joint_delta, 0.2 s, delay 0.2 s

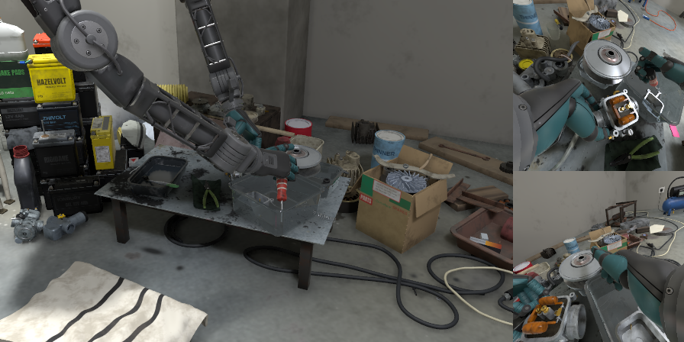R joints 25 3 -33 31 113 -22 -51, 552 -37 70, 0 70 -72, 100 2 2, 0, tips 64 96 80, 22 63 91, 5 64 96, -12 55 88. L joints 58 15 -136 52 57 9 116, 475 62 58, -28 -70 -66, -89 -8 46, 25, tips 15 -19 125, 15 -74 125, 7 -43 74, -10 -40 66. Torso joints 9. Base. Camera 459 -1126 639, 4 89 -46, 100 -4 2

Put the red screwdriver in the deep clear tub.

R486535417595447553641500t493504498i500497497m500497497r500499498 L499500501500500500499500t500500500i500501501m500500499r500500500
